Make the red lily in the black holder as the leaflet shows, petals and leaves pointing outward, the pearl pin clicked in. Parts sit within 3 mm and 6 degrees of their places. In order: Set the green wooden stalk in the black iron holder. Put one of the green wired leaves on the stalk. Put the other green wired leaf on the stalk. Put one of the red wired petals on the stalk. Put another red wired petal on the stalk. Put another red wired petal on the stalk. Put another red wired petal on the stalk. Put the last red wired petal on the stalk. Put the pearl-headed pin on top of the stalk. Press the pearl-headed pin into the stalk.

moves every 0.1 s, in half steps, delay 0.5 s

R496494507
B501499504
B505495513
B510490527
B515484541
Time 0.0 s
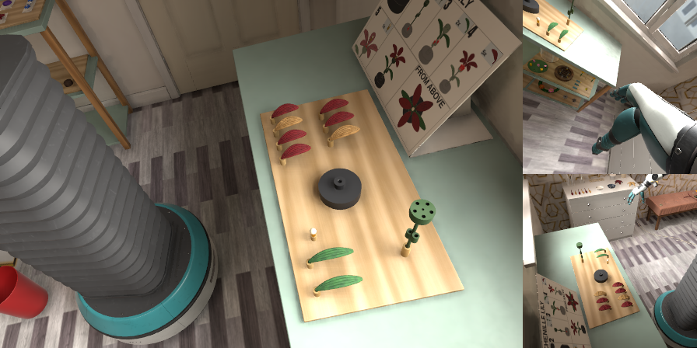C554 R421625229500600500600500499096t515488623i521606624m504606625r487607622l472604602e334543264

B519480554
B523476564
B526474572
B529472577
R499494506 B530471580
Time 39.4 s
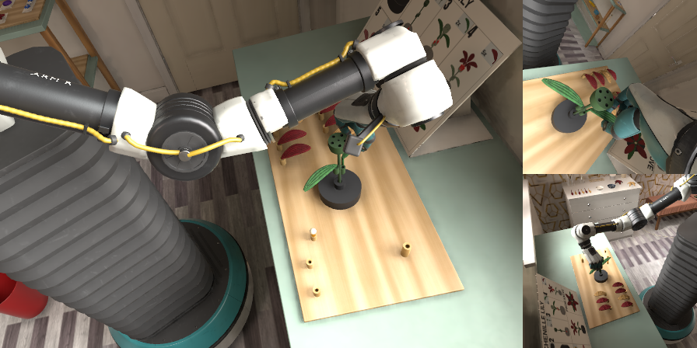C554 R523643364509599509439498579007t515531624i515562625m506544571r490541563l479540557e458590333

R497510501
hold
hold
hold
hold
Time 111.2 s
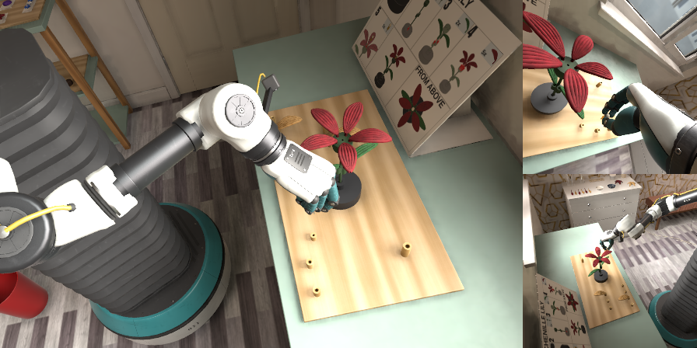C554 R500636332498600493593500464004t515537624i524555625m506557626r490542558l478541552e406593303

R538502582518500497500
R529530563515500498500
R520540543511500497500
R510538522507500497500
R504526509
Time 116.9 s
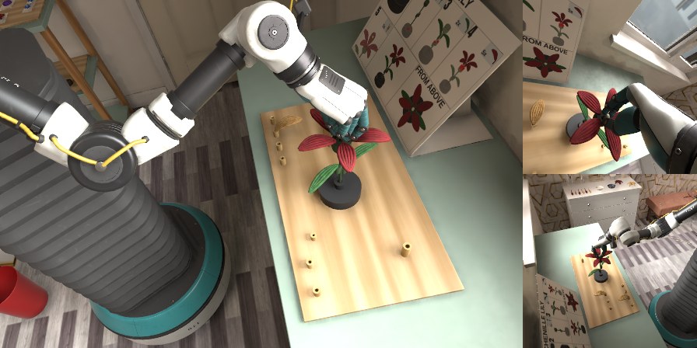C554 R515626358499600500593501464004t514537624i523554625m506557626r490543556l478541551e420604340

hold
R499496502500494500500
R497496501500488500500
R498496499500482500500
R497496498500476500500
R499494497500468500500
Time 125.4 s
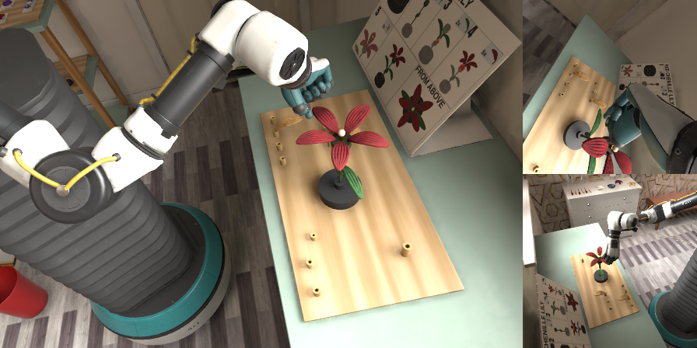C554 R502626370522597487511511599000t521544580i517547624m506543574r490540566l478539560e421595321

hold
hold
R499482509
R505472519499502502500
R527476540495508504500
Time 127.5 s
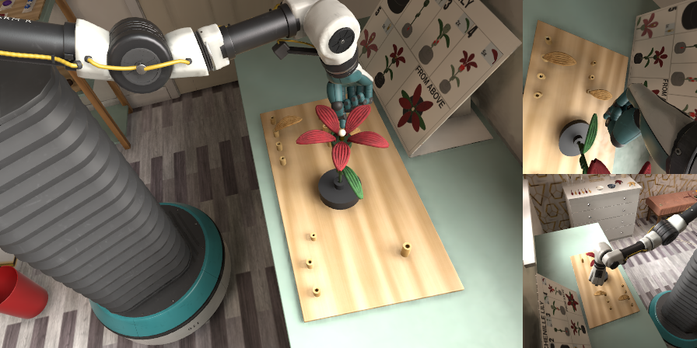C554 R519649382500587451535546582000t521544580i517547624m506543574r490540566l478539560e436585373

R487496499
R487494499
R487496499
hold
hold
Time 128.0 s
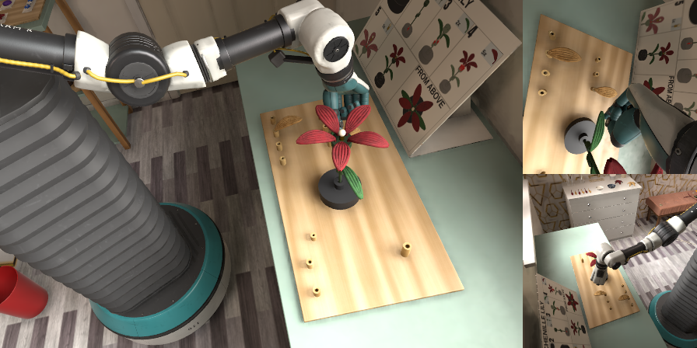C554 R517651380500587450536547581000t521544580i517547624m506543574r490540566l478539560e433590371

hold
hold
hold
hold
hold
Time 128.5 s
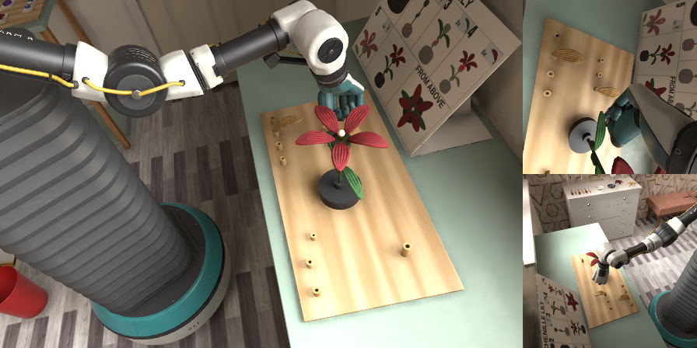C554 R515651379500587450536547581000t521544580i517547624m506543574r490540566l478539560e431593369

R494494501
R493494500
hold
hold
hold
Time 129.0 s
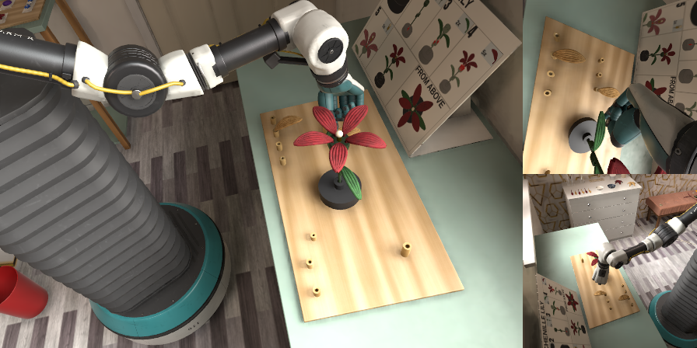C554 R515651379500587450536547581000t521544580i517547624m506543574r490540566l478539560e431593369

hold
hold
hold
hold
R503486507
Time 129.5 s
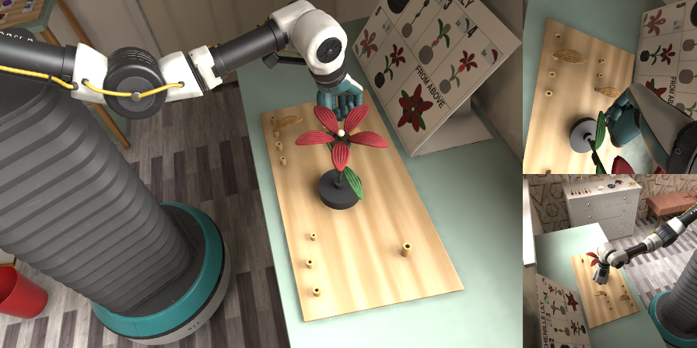C554 R514651379500587450536547581000t521544580i517547624m506543574r490540566l478539560e431594368

R510472513502500501500
R516440517504504500500
R517412510504508500500
R518388497506512501500
R517380484511514502500
R518380467515518502500
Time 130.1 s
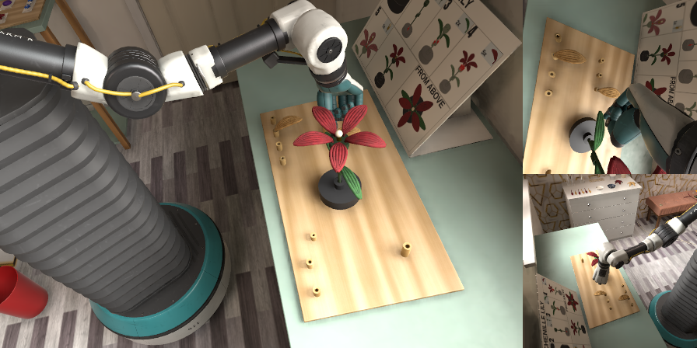C554 R515650379500587450536547581000t521544580i517547624m506543574r490540566l478539560e431593369

R520388449517522503500
R522400427521528501500
R521418409526534500500
R519454392532538498500
R519488382537542497500
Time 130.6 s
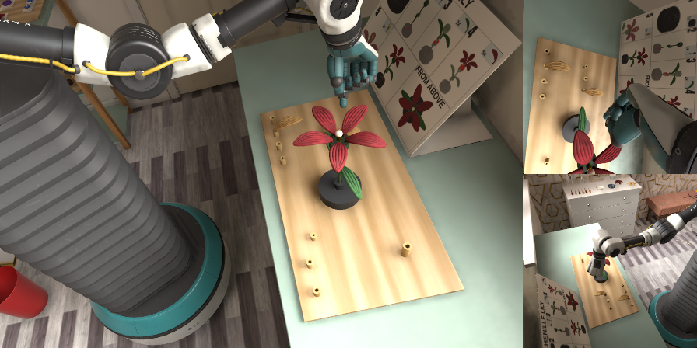C554 R520629381495589455542543580000t521544580i517547624m506543574r490540566l478539560e437584369

R512530385537542493500
R507558396537542490500
R501584418534538490500
R497596437532534489500
R491602457528528489500
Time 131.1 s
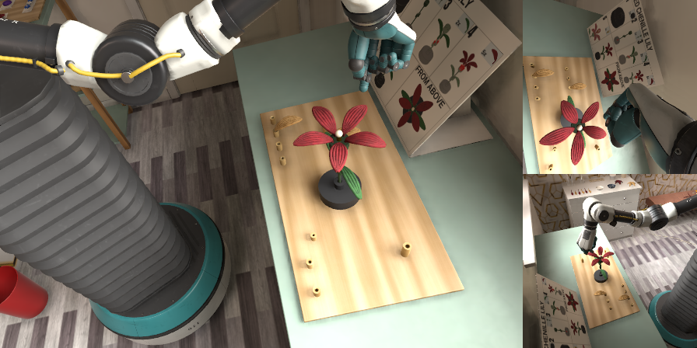C554 R526608362486596477562527574000t521544580i517547624m506543574r490540566l478539560e443575352

R486598473522524490500
R483586490514518492500
R480570502510512495500
R481548512507506497500
R483532513504504498500
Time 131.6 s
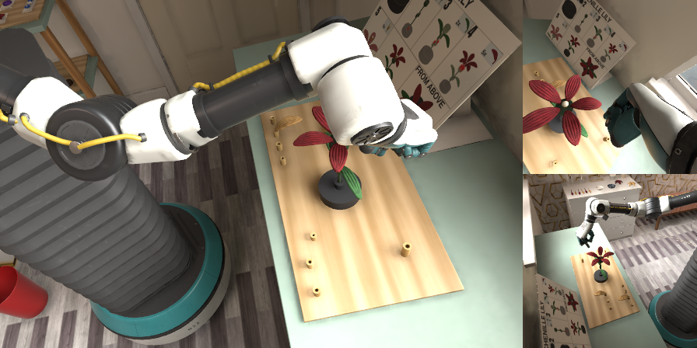C554 R529624339490599512585502553000t521544580i517547624m506543574r490540566l478539560e434580325

R485514509
R486502503
R488496500
R488494500
R488496500
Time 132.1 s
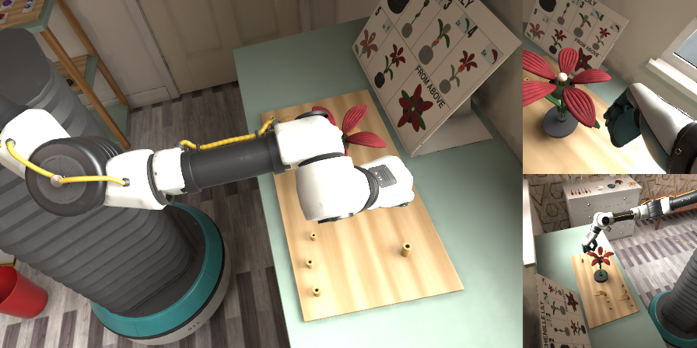C554 R526644337498597526591491540000t521544580i517547624m506543574r490540566l478539560e426588319

R488496500
R488496500
R488496500
hold
hold
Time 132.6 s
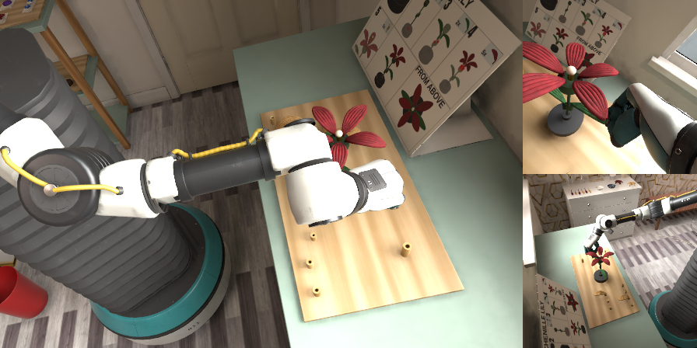C554 R523647338499597526591490540000t521544580i517547624m506543574r490540566l478539560e423589316

hold
hold
hold
R494496501
R493496500
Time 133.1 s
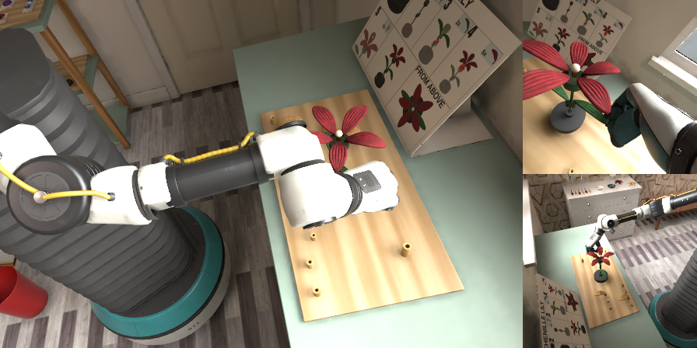C554 R521647337499597526591490540000t521544580i517547624m506543574r490540566l478539560e421589313

hold
hold
hold
hold
hold
R506480499
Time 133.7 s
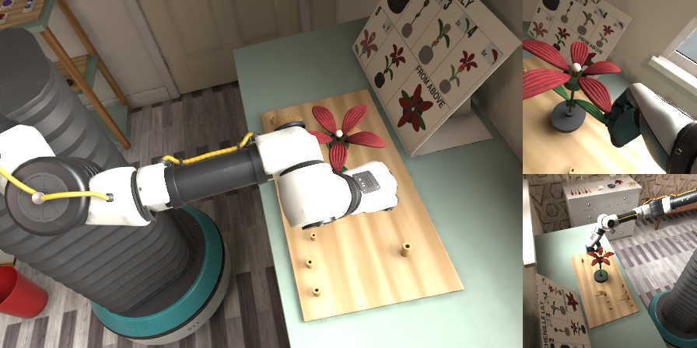C554 R521647337499597526591490540000t521544580i517547624m506543574r490540566l478539560e420589313

R512460496497502501500
R514426499493506500500
R507402507489508503500
R497394524482512503500
R486406545477514502500
R471434569477514502500
R462462577478512501500
R461486575482510498500
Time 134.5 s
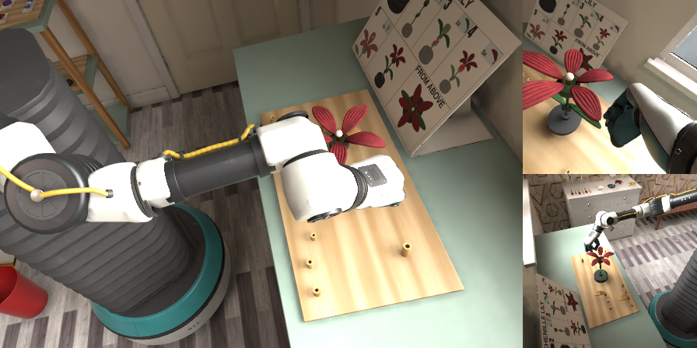C554 R523640336499597524592491538000t521544580i517547624m506543574r490540566l478539560e422587312

R465496565487508499500
R473506544493506500500
R482510529494502501500
R490510513
R497506505
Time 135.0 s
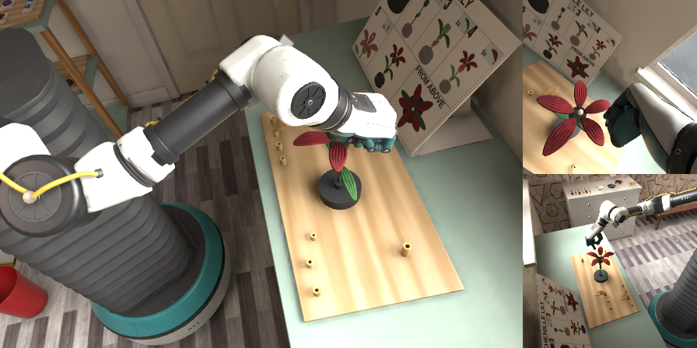C554 R519621348499600507596499529000t521544580i517547624m506543574r490540566l478539560e421587312

R497506501500500500500
R497504501
hold
hold
R499498502i500502501
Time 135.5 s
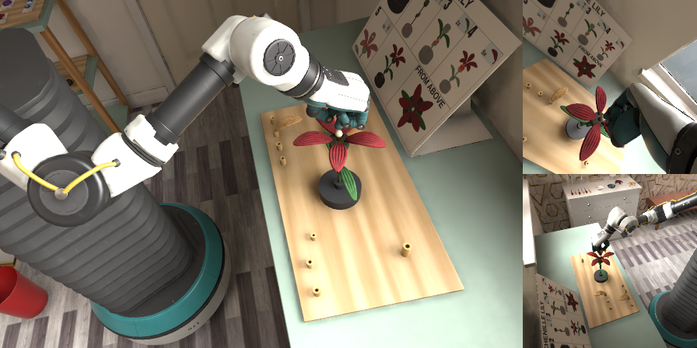C554 R514622358500600500597500525000t521544580i517547624m506543574r490540566l478539560e419596320

R501498503
R502498504
hold
hold
R499498502
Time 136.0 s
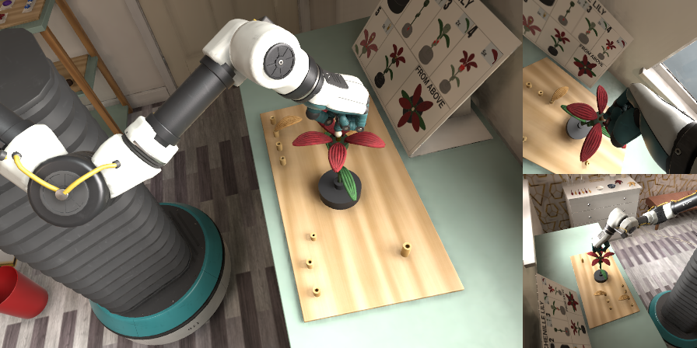C554 R514623358500600500597500525000t521544580i517546624m506543574r490540566l478539560e419597320

Ri499502500
hold
Ri499502501
Ri499506502
Ri499504501
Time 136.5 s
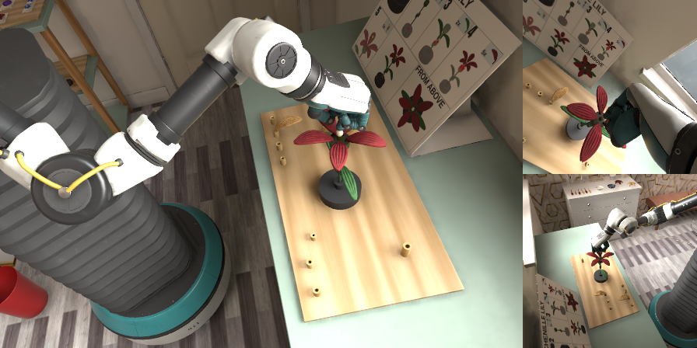C554 R514623358500600500597500525000t521544580i518548624m506543574r490540566l478539560e419597321

Ri499502501
hold
Ri500498500
hold
R497498501501500498500i500497499
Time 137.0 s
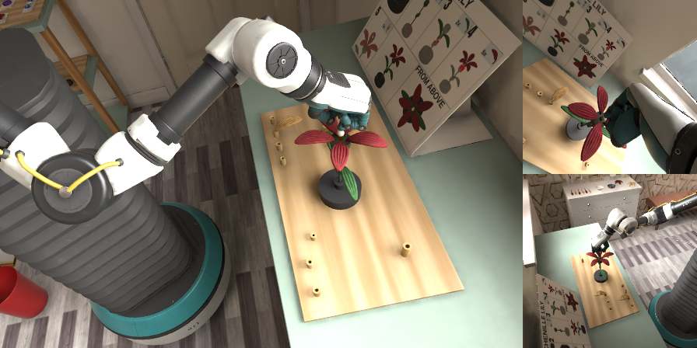C554 R515623358500600500597500525000t521544580i517551625m506543574r490540566l478539560e420597322

Ri500498499
R496494502
hold
R499494502
R499494502
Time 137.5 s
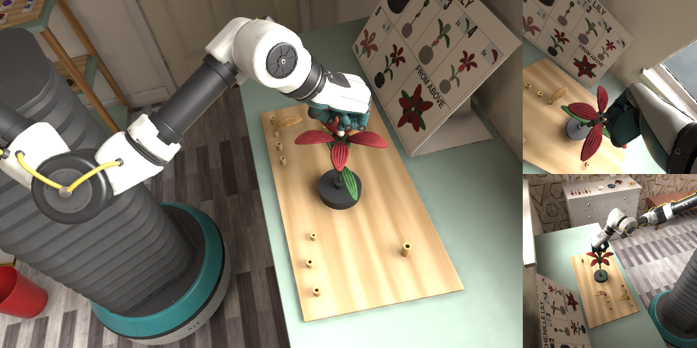C554 R515623358500600500597500525000t521544580i517548625m506543574r490540566l478539560e420597322

R499492502
R497490501
R497486501
R497486501
R496486502
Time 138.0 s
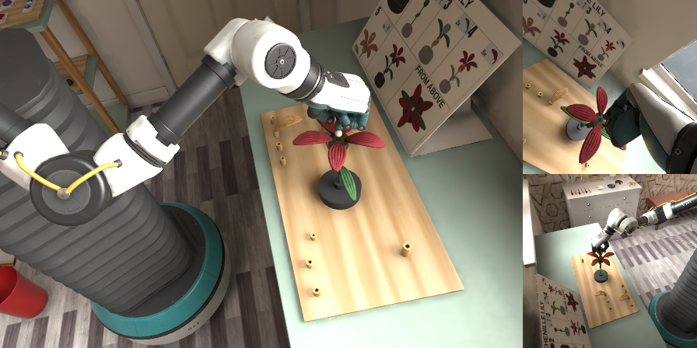C554 R515623358501600500597499525000t521544580i518545624m506543574r490540566l478539560e419597321

hold
hold
R499496502
hold
hold
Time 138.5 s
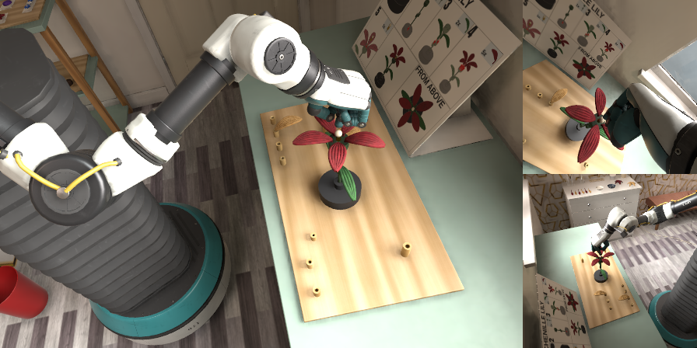C554 R514621358501600500597499524000t521544580i518545624m506543574r490540566l478539560e420596321

R497498501
R494504499
R493508496499500502500
R493508496
R497506498
R497504501
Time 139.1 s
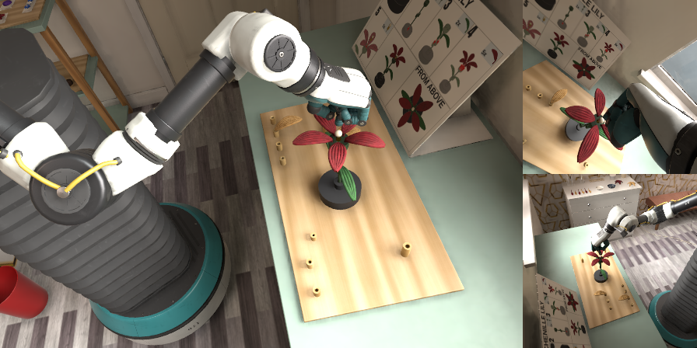C554 R515621358500600500597499525000t521544580i518545623m506543574r490540566l478539560e420596321

R499502502
hold
hold
R499498502
R501498503
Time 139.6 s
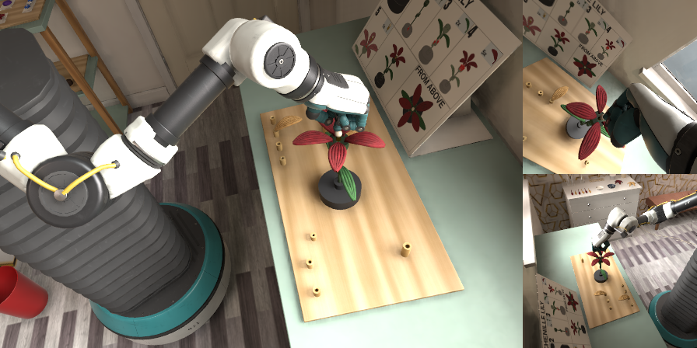C554 R514623357500600500597500525000t521544580i518545623m506543574r490540566l478539560e419596320

R502498504i499503501
R502498501i499504501
hold
Ri499505502
R499498502
Ri499505502
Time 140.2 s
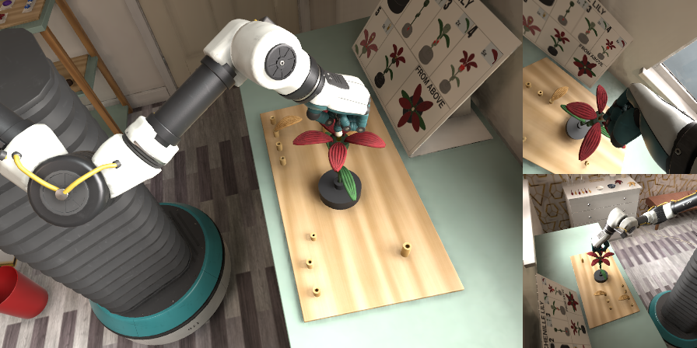C554 R514623357500600500597500525000t521544580i518545623m506543574r490540566l478539560e419596321

Ri499505501
hold
Ri500502501
Ri499503501
R497502501i500502501
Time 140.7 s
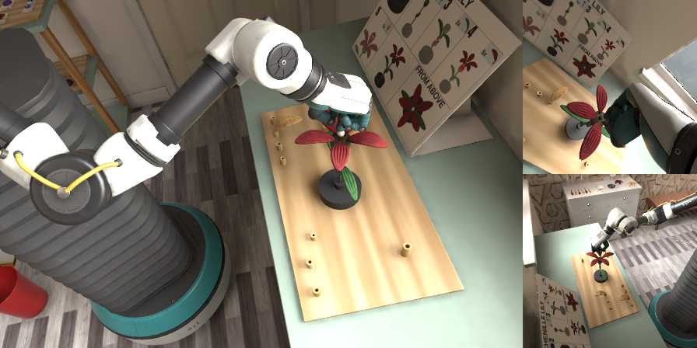C554 R515623357500600500597500525000t521544580i517547624m506543574r490540566l478539560e420596321

hold
hold
R494502501
Ri499501500
R496500500500500500500
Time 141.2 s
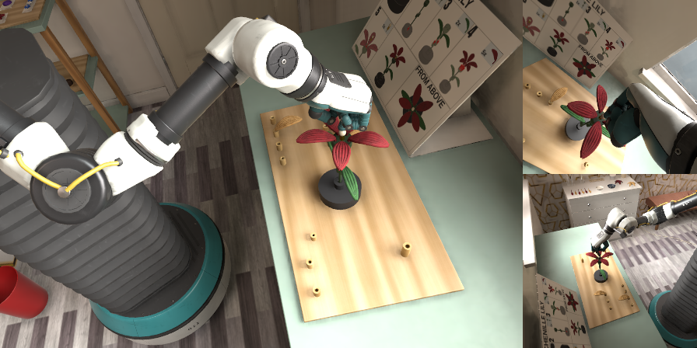C554 R515623358500600500597500525000t521544580i517549625m506543574r490540566l478539560e420596321

Ri500501500
R497498501i499503501
Ri499504501
R496496502
hold
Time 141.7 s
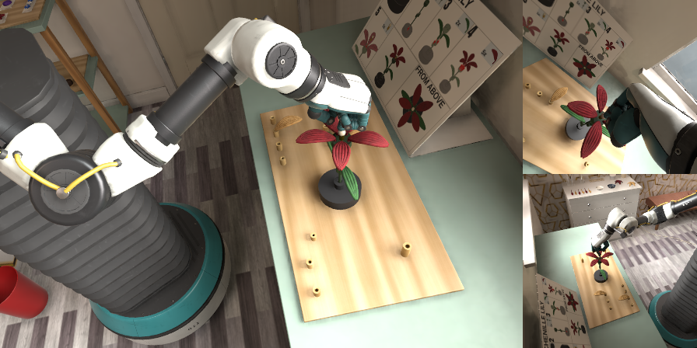C554 R514623358500600500597500525000t521544580i517549625m506543574r490540566l478539560e419596321

R497492501i499503501
R497488501i500497499
R499484502i500497499
R499486502i501496499
hold
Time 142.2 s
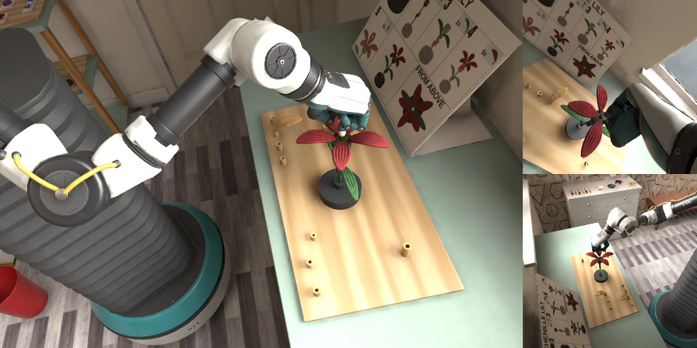C554 R514623357500600500597500525000t521544580i517551625m506543574r490540566l478539560e419596320

R497494501i500498500
hold
hold
hold
R499494502500492500500
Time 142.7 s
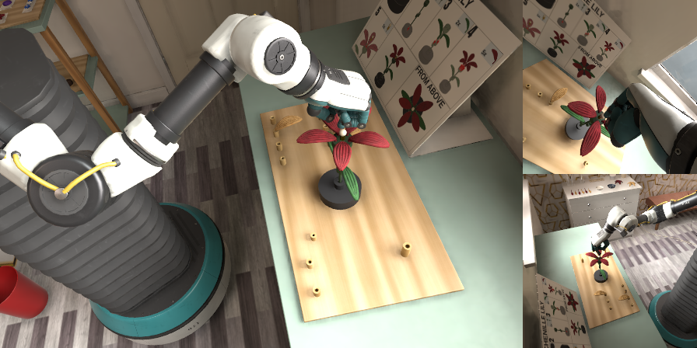C554 R514621357500600500597500525000t521544580i517550625m506543574r490540566l478539560e420595320

R501494503498482499500
R503496502498468499500
R502500504500458500500
R502502504500452500500
R501500503501448498500
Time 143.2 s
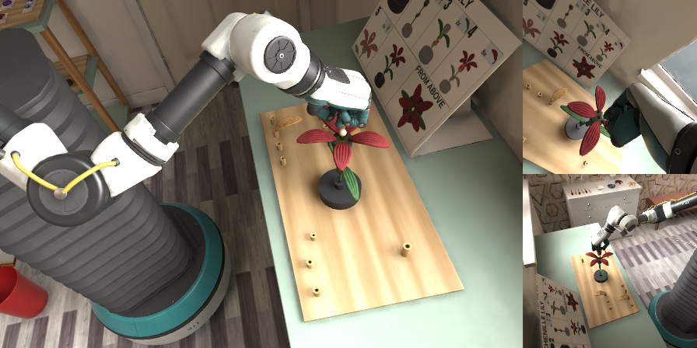C554 R514621357500600500597500525000t521544580i517547624m506543574r490540566l478539560e420595320

R501500503500448500500
R499498502500450500500
R498498503500450500500
R499498502500450500500
R499498502500450500500
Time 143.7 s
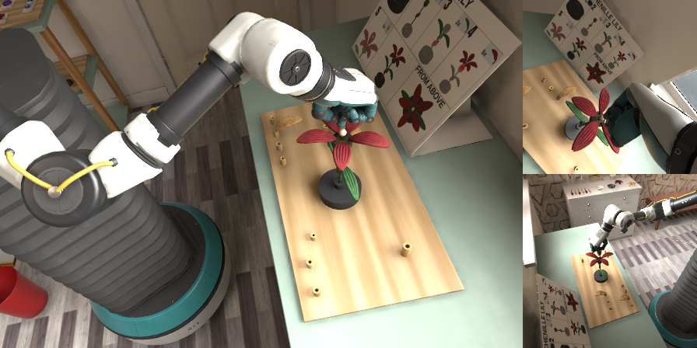C554 R515621358500600499586500551000t521544580i517547624m506543574r490540566l478539560e422592318

R499498502500450500500
R499498502500454500500
R497496501500458500500
R496496502500466500500
R497496501500474500500
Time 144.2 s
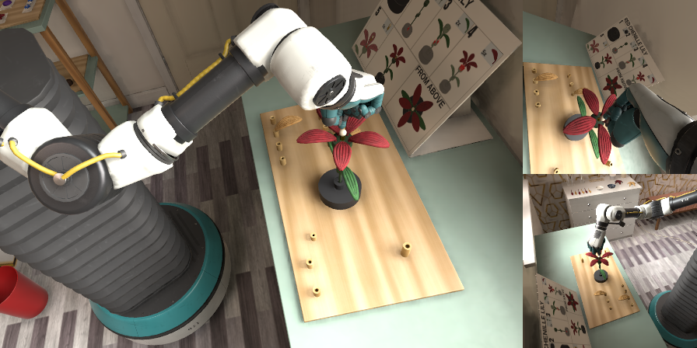C554 R516622358500600499556500583000t521544580i517547624m506543574r490540566l478539560e427587321

R496496502500482500500
R496496500500488500500
R496500500
R496502500
R494502501
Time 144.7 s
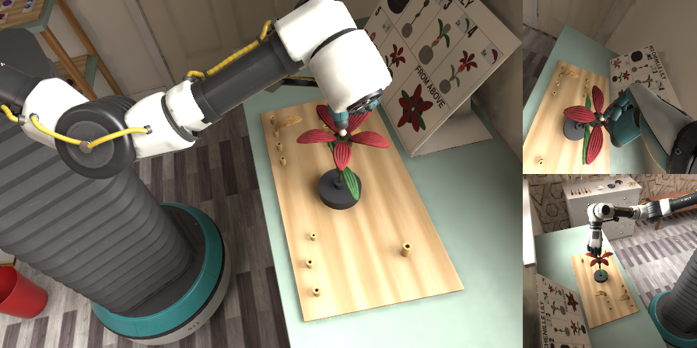C554 R516622358501600500520500598000t521544580i517547624m506543574r490540566l478539560e435583331

R494502501
hold
hold
hold
R493498500500498500500i500503501
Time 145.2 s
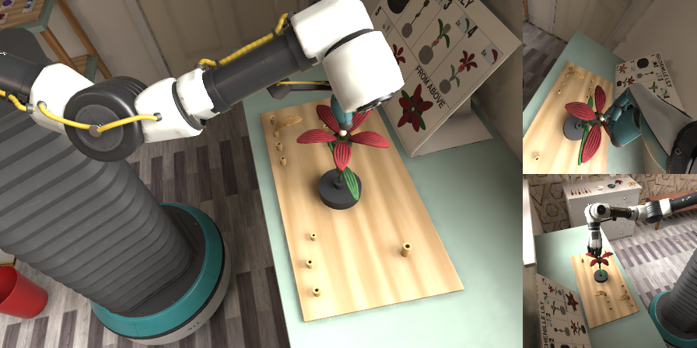C554 R516623358500600500511500599000t521544580i517547624m506543574r490540566l478539560e437580335

R491498499
R491498499
R493498500i499503501
hold
Ri499503501
R496498500
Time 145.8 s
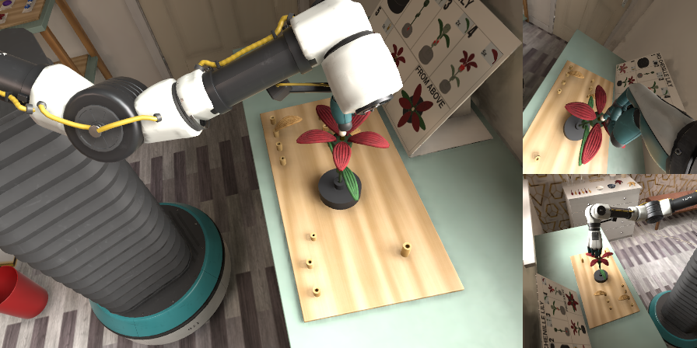C554 R516624358500600500510500599000t521544580i518546624m506543574r490540566l478539560e437581335

hold
hold
R494498499
R492498498497502501500
hold
R492498498500500500500
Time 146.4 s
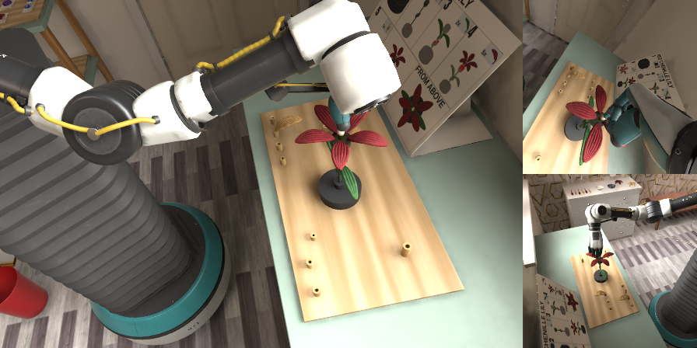C554 R515623358500600500510500600000t521544580i517549625m506543574r490540566l478539560e437581334

Ri500501500
R497496498
Ri500501500
R496494500
Ri500499500
R496492500i500499500
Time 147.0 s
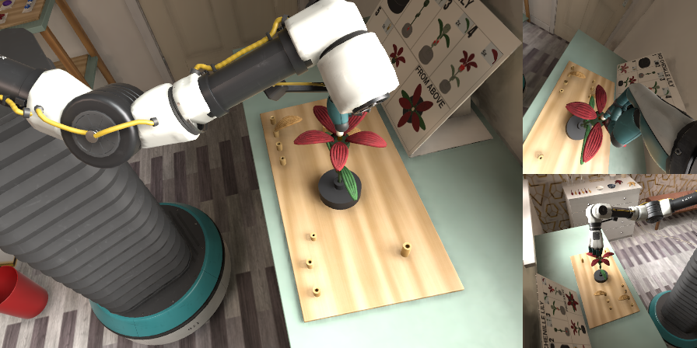C554 R515623358500600500511500599000t521544580i517549625m506543574r490540566l478539560e436582333

R497490501i500497499
R497486501i500499500
R494484501
R494484501
hold
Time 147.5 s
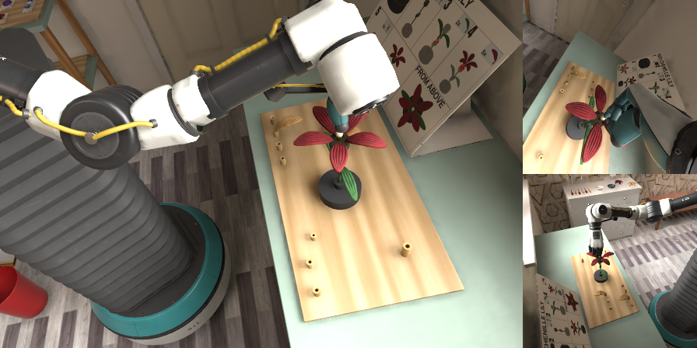C554 R515623357500600500510500599000t521544580i517549625m506543574r490540566l478539560e436581333

hold
hold
hold
hold
hold
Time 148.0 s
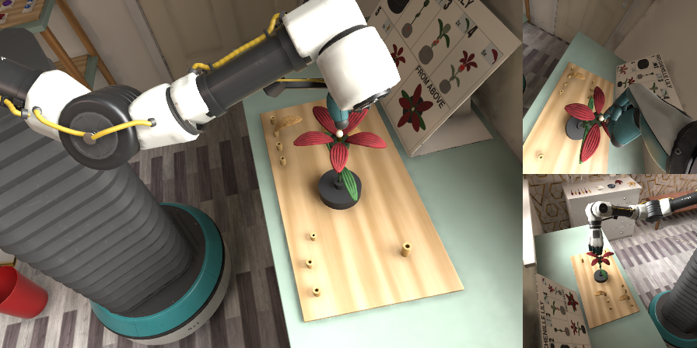C554 R515621357500600500510500599000t521544580i517547624m506543574r490540566l478539560e436581332

hold
R494494501
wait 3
R496476500
R497454501
R497436501
R494434501
R494442501
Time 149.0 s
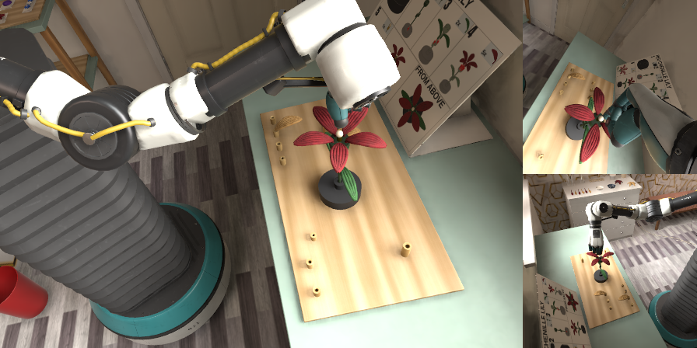C554 R514621358500600500510500599000t521544580i517547624m506543574r490540566l478539560e436581332

R494454501
R494474501
hold
hold
hold
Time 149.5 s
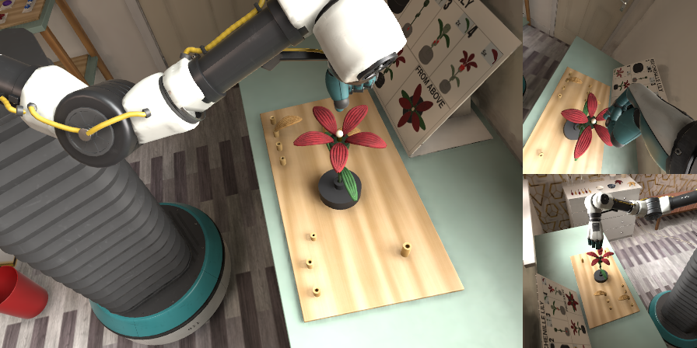C554 R515609357500600500510500599000t521544580i517547624m506543574r490540566l478539560e437578331

hold
Rt500500502i499504501m500500501
Rt499499517i498518505m500501512r500499505l500500501
Rt497482538i499533505m499512533r500501524l501498514
Rt495454540i501548501m498541546r498527550l499510538
Rt496450523i503537497m498554535r497554548l494543545
Rt497463503i502522496r497562525l493562526
Ri503512497m500522501r500534505l497547504
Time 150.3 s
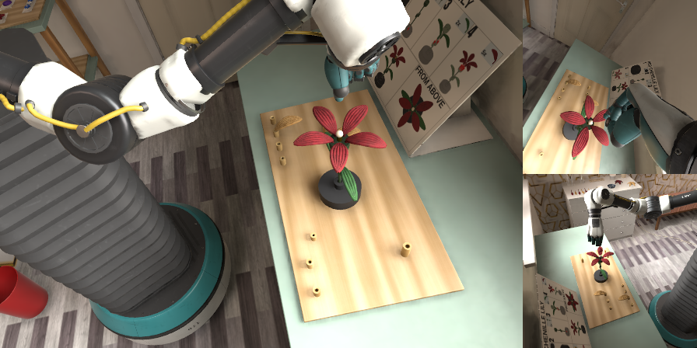C554 R514605358500600500510500599000t521544582i517548625m506543575r490540566l478539560e438576331

Rm500512499r501515498l499525493
Ri502503499r501507499l500510495
Rt500499500
hold
hold
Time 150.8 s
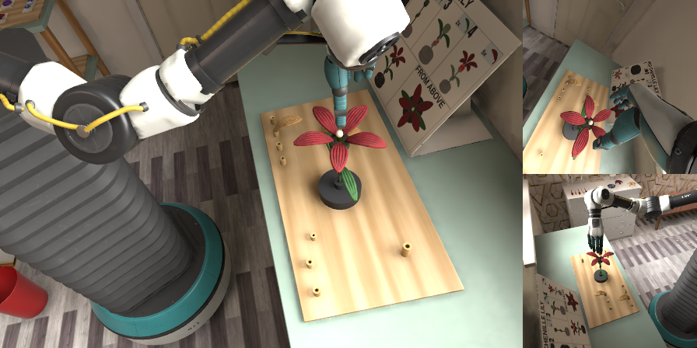C554 R514605358500600500510500599092t516492624i518601625m504597626r487597623l472589609e438576331

hold
hold
hold
hold
hold
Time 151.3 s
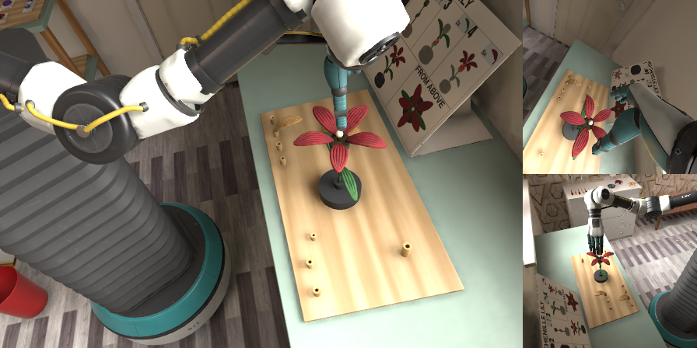C554 R514605358500600500510500599096t515488623i521606624m504606625r488607622l472604602e438576331

hold
hold
hold
hold
hold
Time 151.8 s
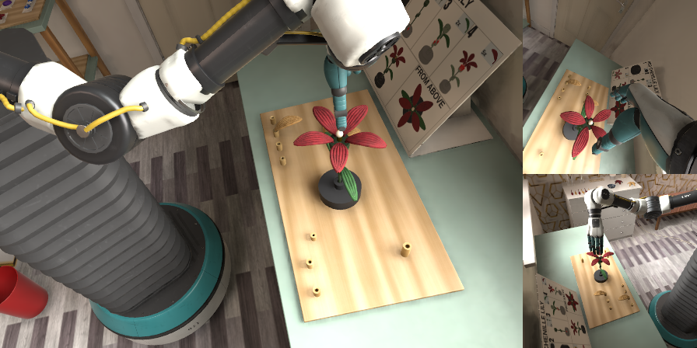C554 R514605358500600500510500599096t515488623i521606624m504606625r488607622l472604602e438576331

hold
